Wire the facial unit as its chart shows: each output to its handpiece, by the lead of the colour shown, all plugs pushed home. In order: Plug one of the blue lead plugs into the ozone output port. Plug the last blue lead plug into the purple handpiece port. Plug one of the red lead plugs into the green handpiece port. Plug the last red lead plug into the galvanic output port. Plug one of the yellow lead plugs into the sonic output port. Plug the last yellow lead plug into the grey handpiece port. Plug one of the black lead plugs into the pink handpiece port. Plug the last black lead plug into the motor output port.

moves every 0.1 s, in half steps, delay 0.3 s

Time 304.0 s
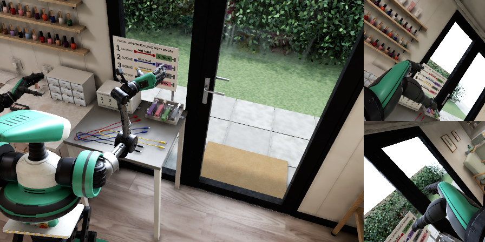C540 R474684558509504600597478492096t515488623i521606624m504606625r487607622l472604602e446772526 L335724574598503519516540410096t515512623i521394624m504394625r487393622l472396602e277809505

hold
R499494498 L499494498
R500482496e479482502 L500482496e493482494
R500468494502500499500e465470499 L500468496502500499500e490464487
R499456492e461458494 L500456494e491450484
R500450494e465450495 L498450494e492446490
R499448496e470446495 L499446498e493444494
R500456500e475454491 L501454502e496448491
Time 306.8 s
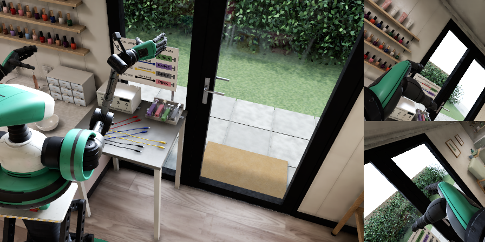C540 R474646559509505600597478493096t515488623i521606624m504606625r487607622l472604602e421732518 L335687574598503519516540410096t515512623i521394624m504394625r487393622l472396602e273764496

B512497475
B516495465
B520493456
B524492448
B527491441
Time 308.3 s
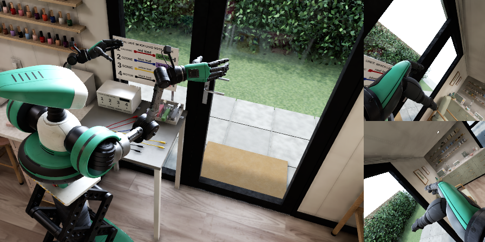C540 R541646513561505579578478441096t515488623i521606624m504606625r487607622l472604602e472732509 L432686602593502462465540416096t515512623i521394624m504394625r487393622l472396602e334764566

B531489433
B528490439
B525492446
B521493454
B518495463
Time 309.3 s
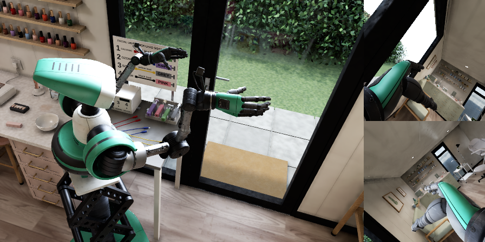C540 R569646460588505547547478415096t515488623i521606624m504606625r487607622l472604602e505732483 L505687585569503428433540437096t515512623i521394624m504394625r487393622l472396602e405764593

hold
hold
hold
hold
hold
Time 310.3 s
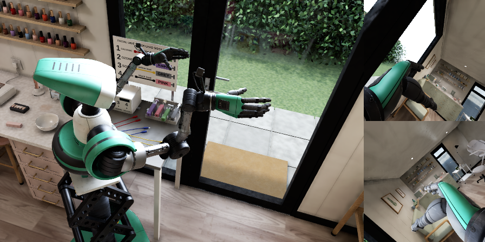C540 R568646459588505547546478414096t515488623i521606624m504606625r487607622l472604602e506732482 L506686584569503427433540438096t515512623i521394624m504394625r487393622l472396602e407764594

E627577
E636582
E630578
E610566
E578547
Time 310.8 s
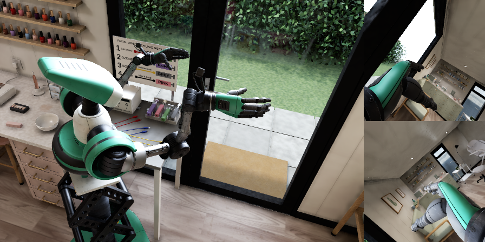C540 R568646459588505547546478414096t515488623i521606624m504606625r487607622l472604602e506732482 L506686584569503427433540438096t515512623i521394624m504394625r487393622l472396602e407764594

hold
hold
hold
hold
hold
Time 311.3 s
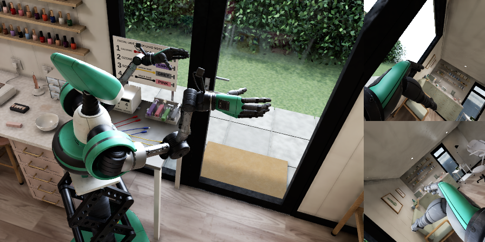C540 R569646459588505547546478414096t515488623i521606624m504606625r487607622l472604602e506732482 L506686584569503427433540438096t515512623i521394624m504394625r487393622l472396602e407764594

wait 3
Li498500500m500512501r500507501l500501500
Li496500500m500543488r500533498l502518507
Li495500500m501558464r502561474l505549500
Lm502542455r502554453l507562474
Li498500500m502518467r504529453l505542454
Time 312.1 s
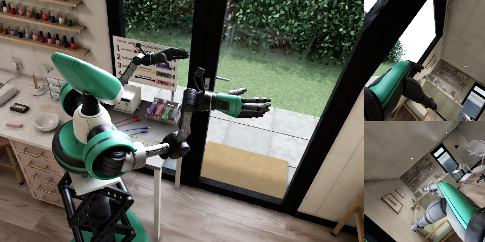C540 R568646459588505547546478414096t515488623i521606624m504606625r487607622l472604602e506732482 L506686584569503427433540438096t515512623i520394624m504402626r487398622l472397603e407764594

Lm501504486r502506474
Lm500502493r500501491l501500481
Lm500501495r500500495l501499493
L496508500499498503500t500495501i500505501
L487528501500492509500t500490502i500510502r500499497
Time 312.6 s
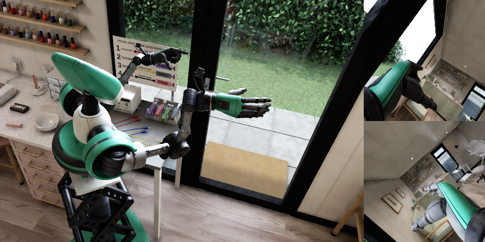C540 R568646459588505547546478414096t515488623i521606624m504606625r487607622l472604602e506732482 L506686584569503428433540438072t515512623i515395624m506456578r490460571l478461564e407764594

L479550503499484516500t500488501i500512501
L472570506498478521500t500489499i500513495
L471586513496474526500t500490494i500511491
L478596523496470530500t499489488i500511484
L487602534497468532500t501489484i501511487
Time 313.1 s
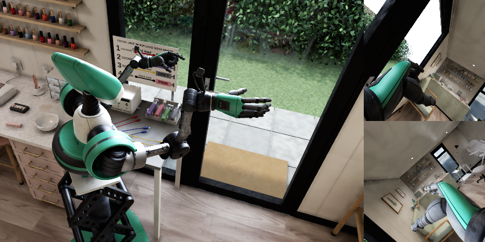C540 R569646459588505547546478414096t515488623i521606624m504606625r487607622l472604602e506732482 L503694585574508433435534432054t515501625i515407625m506457574r490460566l479461560e402766593

L497602541499470531500t501490488i501510492
L502604543499472531500t501489493i501510498
L503604540496470530500t501490498i501505500
L500604533496470530500t501491499i501505500
L495606527498472529500t500501499i501502499
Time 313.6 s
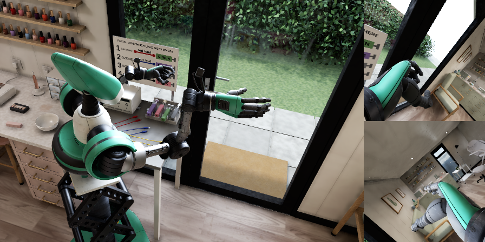C540 R568646459588505547546478414096t515488623i521606624m504606625r487607622l472604602e506732482 L499722594585529455450516415027t516483608i516426608m506457574r490460566l479461560e387773585

L490608518498472529500t500496498i501509496m500500498r500500498l500500498
L484610507497472528500t500502500i500502500m500499500r500501500l500501500
L476608500497472528500t500498500m500500501r500500501l500500501
L471608494498472529500t500498500i500502501m500500501r500500501l500500501e480516456
L464604488498470529500t501489497i502510496m500500497r500499498l500499498e480512456
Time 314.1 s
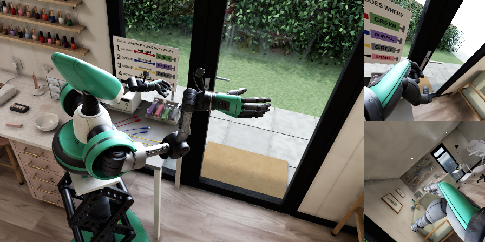C540 R568646459588505547546478414096t515488623i521606624m504606625r487607622l472604602e506732482 L498752602583551477471503404013t517474606i518436606m506457573r490460565l479461559e383778577

L458602484498470529500t501500500i500499500m500499500r500500499l500501500e479512454
L447596480498470529500t500502501m500500501l500500501e479510454
L437588478496470530500r500500501e475508454
L429580475496470530500e474504457
L423574476497470532500
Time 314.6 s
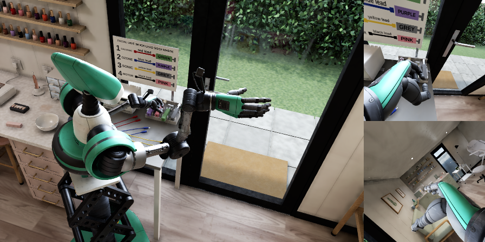C540 R568646459588505546546478414096t515488623i521606624m504606625r487607622l472604602e506732482 L487781601570571496498497400008t518470605i518438606m506456573r490460565l479461559e377782564

L423568480496470530500
L435564488497472528500
L450558492496476526500
L465546496498482519500e502502490
L479528498499490512500
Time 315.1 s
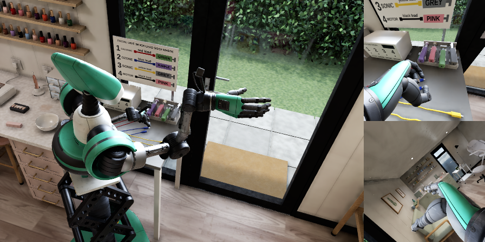C540 R568646459588505547546478414096t515488623i521606624m504606625r487607622l472604602e506732482 L467802595548587511527497404012t517473606i518434607m506457574r490460566l479461560e370783552

L491512500499496507500
hold
L500500500
hold
hold
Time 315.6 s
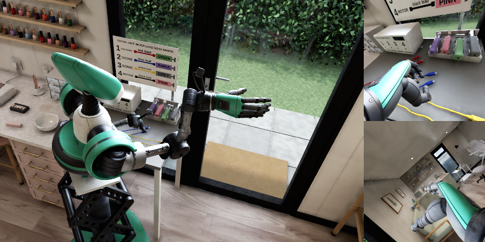C540 R568646459588505547546478414096t515488623i521606624m504606625r487607622l472604602e506732482 L459811595535593514538500407012t517473606i518434607m506457574r490460566l479461560e370783549

L501512506497502499500
L501526511497504499500
L500536513496504500500
L500540513496504500500
L500538509497504499500
L499532503
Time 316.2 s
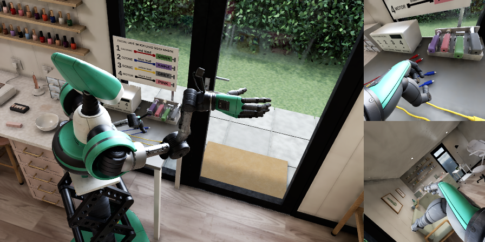C540 R568646459588505547546478414096t515488623i521606624m504606625r487607622l472604602e506732482 L460815596535593512536499407012t517473606i518434607m506457574r490460566l479461560e369783549

L500526500
L502518499
L500510500
hold
hold
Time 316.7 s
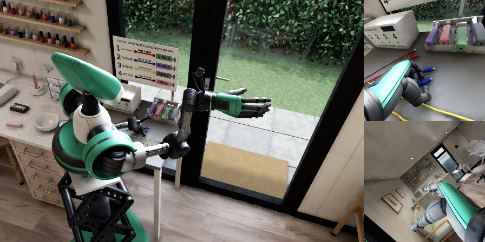C540 R568646459588505547546478414096t515488623i521606624m504606625r487607622l472604602e506732482 L460824598536593510534497406012t517473606i518434607m506457574r490460566l479461560e368782549

Li499500501
Lt500497500i499502501
L500502500t500495500i500504500
L500504500i500505500
Li500505500
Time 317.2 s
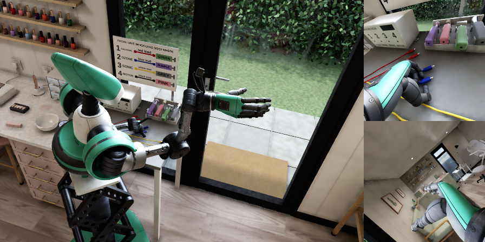C540 R568646459588505547546478414096t515488623i521606624m504606625r487607622l472604602e506732482 L460824598536593510534497406012t517472606i517434608m506457574r490460566l479461560e368782549

L502504499t500498500i500505500
Li500505500
Lt500498500i500505500
Lt500501500i500500501
Lt501492496i501508496m500500499r500500499l500500498
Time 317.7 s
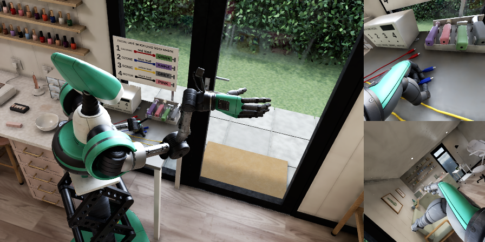C540 R568646459588505547546478414096t515488623i521606624m504606625r487607622l472604602e506732482 L459825598536593510534497406004t517467606i518440608m506457574r490460566l479461560e368782549

Lt502482490i503516490m500500497r500500497
Lt504477485i505521485l501500497
L499488498m500500497r500500497e497498508
L495468498t503478486i504521486m500500497r500500497l501499497
L489446501t502482490i504518489m500500497r500500497
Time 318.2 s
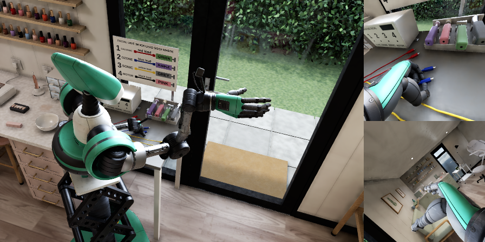C540 R568646459588505547546478414096t515488623i521606624m504606625r487607622l472604602e506732482 L460825598536593510534497406000t517465605i519443607m506457572r490460564l478461558e368782549

L480436505498496501500t501486493i503514492m500500497r500500497l500500498
L455436518497488499500t501490495i502511494m500500497r500500497l500500498
L433448531496480495500t502487493i503513492m500500497l500500498e465484492
L415470541493474494500t502485491i503515490m500500497r500499497l500499498e456480485
L405490548491470495500t503482489i504517489l500499498
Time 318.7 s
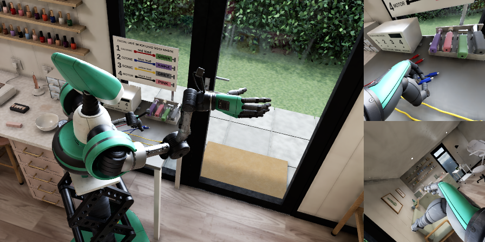C540 R569646459588505546546478414096t515488623i521606624m504606625r487607622l472604602e506732482 L456813598536593510536496407000t518464606i519443608m506457567r491460560l479460554e367782550

L402500549491470495500t503480487i505519487m500499498r499499499
L404500550493470494500i504519487r499499499l500499499
L404500550494468496500m500499499r499498499e474484472
L403500548494468496500t502483489i504517488m500499499e476484482
L403502548493470494500t502480488i504519487e467476500
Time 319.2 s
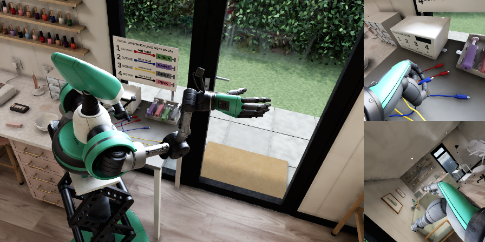C540 R568646459588505547546478414096t515488623i521606624m504606625r487607622l472604602e506732482 L432808610538592512558487419000t518464606i519443608m506456563r490459556l478459551e356777544

L404502550493470494500t502484491i504516490l500500499e471480504
L408504553491466495500t501488494i502512493m500500499r500499499e492494501
L415510550490462493500t501491495i502510494e511506504
L442518542490462493500t501489494i500511493e522516514
L468524532491464495500e530522522
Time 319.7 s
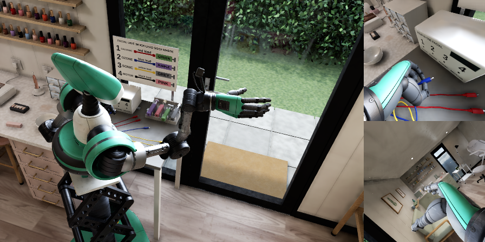C540 R568646459588505547546478414096t515488623i521606624m504606625r487607622l472604602e506732482 L407808624538591517577479440000t518464606i519443608m506455562r490457556l478458551e348772540

L490524522494470496500t503487493i503512493m500500501e530520522
L500520513497478497500t502490495i502510495
L501510506497490499500r500500501
Ll501500501
Li502510494
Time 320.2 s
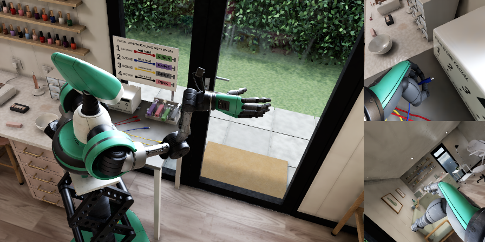C540 R569646459588505547546478414096t515488623i521606624m504606625r487607622l472604602e506732482 L396813633538590522590470469001t518465606i518443607m506455562r490457555l478458550e354776544

hold
L502500499
hold
hold
hold
L493500485500498500500
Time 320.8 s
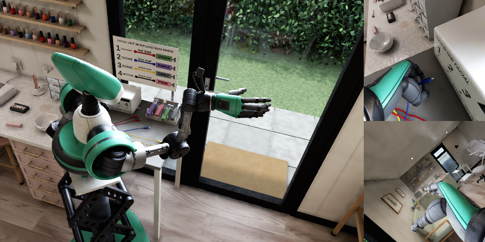C540 R568646459588505547546478414096t515488623i521606624m504606625r487607622l472604602e506732482 L396814634537590522591470471001t518465606i518443608m506455562r490457556l478458551e356777545

L489500470498498501500e477486479
L485498458498498501500e462474480
L486498456497498499500e458470480
L487500462496498500500e466472483
L489500472e475478487
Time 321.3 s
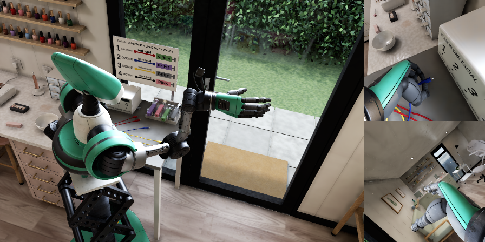C540 R569646459588505547546478414096t515488623i521606624m504606625r487607622l472604602e506732482 L394814630536590522591470473001t518465606i518443608m506455562r490457556l478458551e354775542

L495500485e486488493
Le497498497
hold
hold
hold
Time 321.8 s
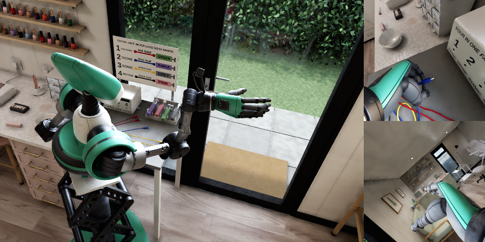C540 R568646459588505547546478414096t515488623i521606624m504606625r487607622l472604602e506732482 L392814622536591521592470474001t518465606i518443608m506455562r490457556l478458551e346769538

L505500515
L510500533500498500500
L514500546
L517498552
L514498546e514506546
L510500533e509502533
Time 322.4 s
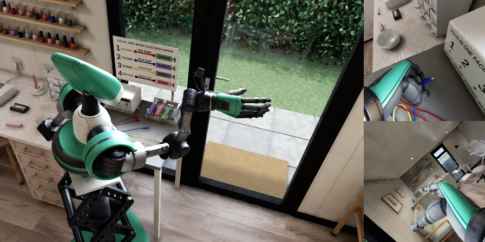C540 R568646459588505547546478414096t515488623i521606624m504606625r487607622l472604602e506732482 L393814627536591521592469475001t518465606i518443608m506455562r490457556l478458551e347771541

L506500517
L501498506
hold
hold
hold
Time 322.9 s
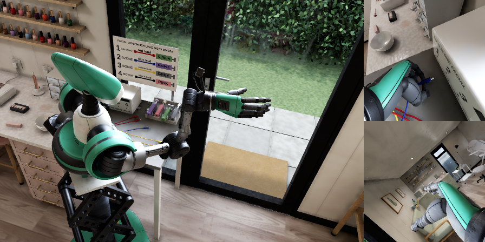C540 R568646459588505547546478414096t515488623i521606624m504606625r487607622l472604602e506732482 L396814636536591521592469475001t518465606i518443608m506455562r490457556l478458551e351773552

hold
L506500519502500499500
L513500538
L515498542502502499500
L511498534
L508498527
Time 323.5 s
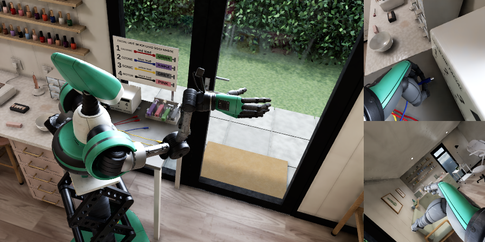C540 R568646459588505547546478414096t515488623i521606624m504606625r487607622l472604602e506732482 L397814638536591522592469475001t518465606i519443608m506455562r490457556l478458551e352773553

L504498518
L502498510
Lt502487493i502512492
Lt503485492i503514491
Lt503483490i502517489
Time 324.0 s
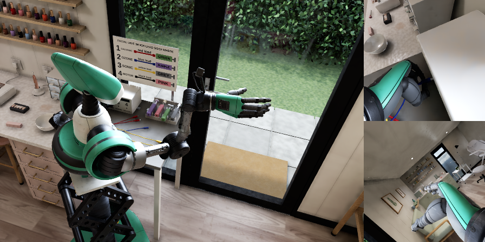C540 R568646459588505547546478414096t515488623i521606624m504606625r487607622l472604602e506732482 L399814646537590522592469474001t517465606i518443608m506455562r490457556l478458551e355774560

Lt504481488i500519486
Lt505479486i504520485
Lt505478486i505521485
hold
hold
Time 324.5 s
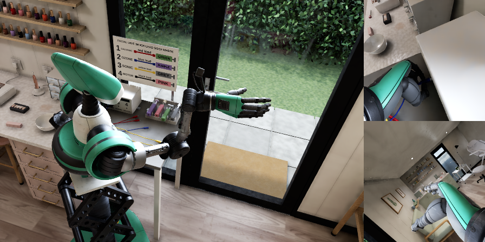C540 R568646459588505546546478414096t515488623i521606624m504606625r487607622l472604602e506732482 L399814646537590522592469474000t516464606i518443608m506455562r490457556l478458551e355774560

L504500505497492499500
L506498508494484496500
L508498514494482496500e520504524
L509500516494486496500
L508498518497492497500
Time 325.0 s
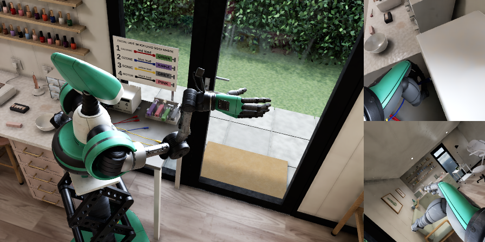C540 R568646458588505547546478414096t515488623i521606624m504606625r487607622l472604602e506732482 L400814646536591522592468478000t516464606i518443608m506455562r490457556l478458551e356774561

L506496519
L506498519
hold
L506498513
hold
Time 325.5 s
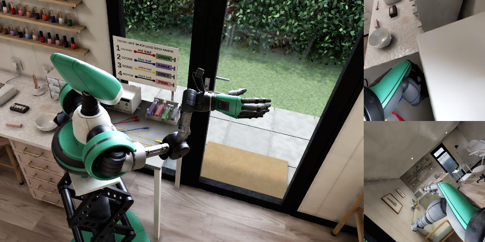C540 R568646458588504547546478414096t515488623i521606624m504606625r487607622l472604602e506732482 L401814648536591522593466488000t514464605i518443608m506455562r490457556l478458551e360775565

hold
Lt508479486i505521484
Lt507483489i504518488
L504498509503508503500t503493496i502508496
L500498504508518503500t500501500i500500501
L498500501508520503500i500499500
L497500499504514505500t500502500i499499499
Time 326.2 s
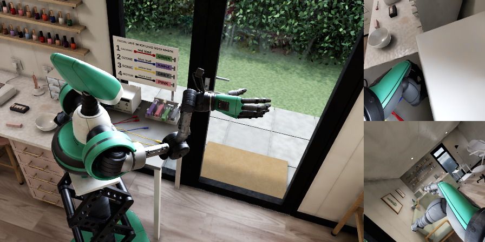C540 R568646458588504547546478414096t515488623i521606624m504606625r487607622l472604602e506732482 L401814648536591522593466487000t514463605i518443608m506455562r490457556l478458551e360775565

Lt500503501i500499499
L499500498500502500500t500505501i499495500m500500501r500501501l500500501
Lt502508501i499492499m500501505r500502503l500502504
Lt502505500i499494499m500502507r500503504l500501503
Lt503502500i500498500m500502508r500502506l501502505
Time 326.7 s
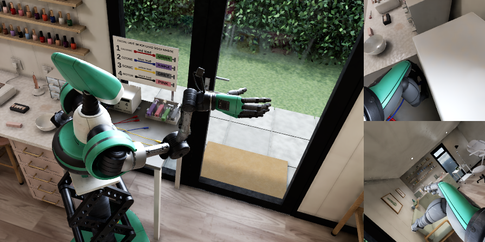C540 R569646459588505546546478414096t515488623i521606624m504606625r487607622l472604602e506732482 L400814648536591522592470475004t514466606i518440608m506455562r490457556l478458551e356773563

L498492496m500500506r500500504l500500503
L498472490m500500504r500500504l500500503
L505454478503506501500l500500502
L524446461503516503500m500500501r500500502e481490491
L548454447507526506500r500500502e479488492
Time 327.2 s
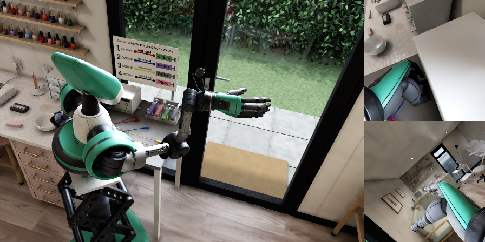C540 R568646459588505547546478414096t515488623i521606624m504606625r487607622l472604602e506732482 L400813648537590522592469474012t517473606i517434608m506457572r490460562l478460556e356773562

L576480441510538508500l501500501e482490495
L595502439512546508500m500500501e488492503
L602510438512548508500l501501501e494492511
L603512436512550508500e501492522
L603510438512550508500e510494531
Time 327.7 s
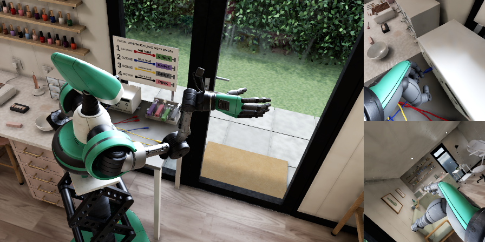C540 R568646459588505546546478414096t515488623i521606624m504606625r487607622l472604602e506732482 L410803637537591520586475456012t517472606i518434608m506457574r490460566l478460559e352771560

L602514438512548508500e518498536
L600518439512548508500e528502538
L594524442512546508500e533506533
L584528448510542507500e534510526
L569526458509534505500e532512518
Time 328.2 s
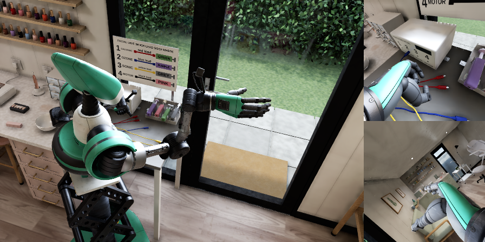C540 R568646459588505546546478414096t515488623i521606624m504606625r487607622l472604602e506732482 L437806619537592514559488420012t517472606i518434608m506457574r490460566l479461560e354770567

L552522470506526504500e525510513
L535514480503518503500
L516506491
hold
hold
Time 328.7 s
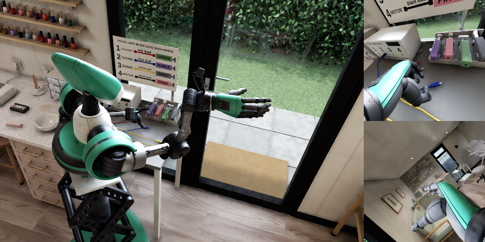C540 R569646459588505547546478414096t515488623i521606624m504606625r487607622l472604602e506732482 L457813607535593510529500404012t517472606i518434608m506457574r490460566l479461560e363772573

hold
hold
L506514508497504499500
L511528515495508498500
L510536513495508498500
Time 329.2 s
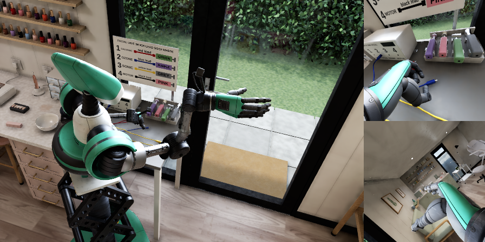C540 R568646459588505547546478414096t515488623i521606624m504606625r487607622l472604602e506732482 L459814605535593509525500403012t517472606i518434608m506457574r490460566l479461560e364773574

L506540508497506497500
L503534503
L500524500
L500510500
hold
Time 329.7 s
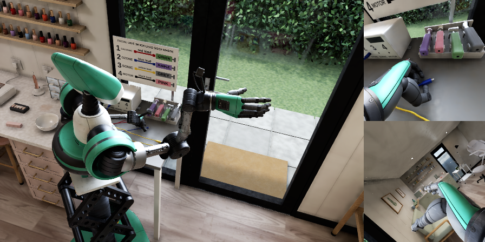C540 R569646459588505547546478414096t515488623i521606624m504606625r487607622l472604602e506732482 L461823608537593504520496402012t517472606i518434608m506457574r490460566l479461560e364773574

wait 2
Lt500495500i500504500
L500504500
Li500504500
Lt500498500i500504501
Li500504501
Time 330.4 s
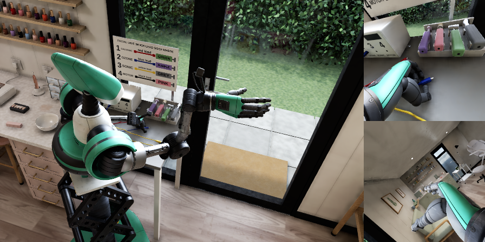C540 R568646459588505547546478414096t515488623i521606624m504606625r487607622l472604602e506732482 L462824608537593504520497402009t517470606i518436607m506457574r490460566l479461560e364773573

Lt500498500i500504501
Lt500497500i500504500
Lt500501500i500500501
Lt501492496i502508496m500500498r500500498l500500499
Lt502484490i503515490m500500497r500500497l500500497
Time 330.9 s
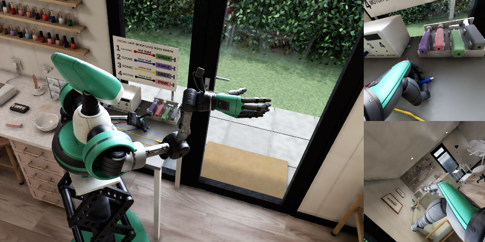C540 R568646459588505547546478414096t515488623i521606624m504606625r487607622l472604602e506732482 L462824608537593505520497402003t517467607i518441608m506457574r490460566l479461560e364773573

Lt503478486i504520486m500500497
Lm500500497r500500497l501500497
Lt503478487i503520487m500500497r500500497
L499502498i504520487m500500497r500500497l501499498
Lm500500497r500500497l500499498
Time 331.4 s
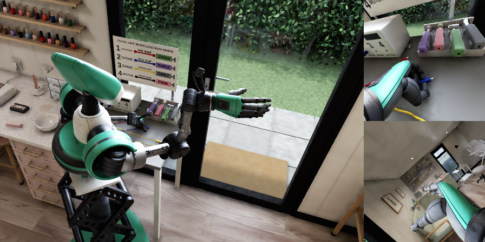C540 R568646459588505547546478414096t515488623i521606624m504606625r487607622l472604602e506732482 L462825608537593504520497402000t517464605i519443606m506457571r490460563l479461557e364773573

hold
Li505521486m500500497r500499497l500500498
hold
Li505520486m500500497l500499498
Lt504479486m500499498r499499498
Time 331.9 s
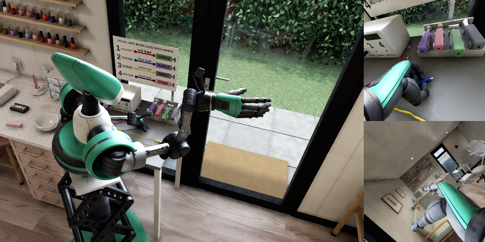C540 R568646459588505547546478414096t515488623i521606624m504606625r487607622l472604602e506732482 L462824608537593504520497402000t517464605i519443607m507457567r490460559l479460554e364773573

L497496499
L497482497e495492509
L495460498497494499500t503481488i504519487m500499499r500498499l500499499e496492511
L490442498497486497500t502485491i503516490m500499498
L490442498494474496500t502489494i503512493r500499498l500499499
